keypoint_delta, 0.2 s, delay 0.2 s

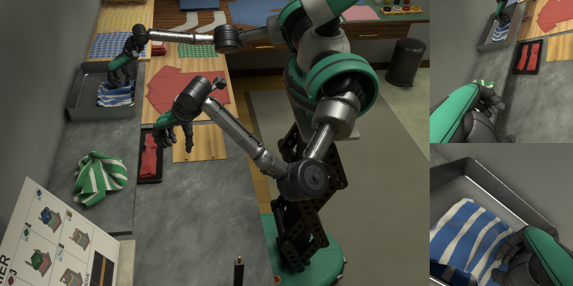R -360 838 1282, 5 100 0, -100 5 -8, 13, tips 15 32 124, 21 60 126, 3 61 125, -13 62 121, -28 64 110. L -95 696 782, 9 99 -8, 74 -12 -66, 45, tips 15 -17 124, 21 -77 125, 4 -77 125, -13 -77 122, -28 -79 110. Base. Camera 1210, 0 66 75, 100 0 0

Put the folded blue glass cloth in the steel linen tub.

R496502507505500500496500500t500500499i500502500m501501500r500500500l500500500 L499500500504500497497501503t500500500i500500500m500501500r500500500l500500500 B500500500
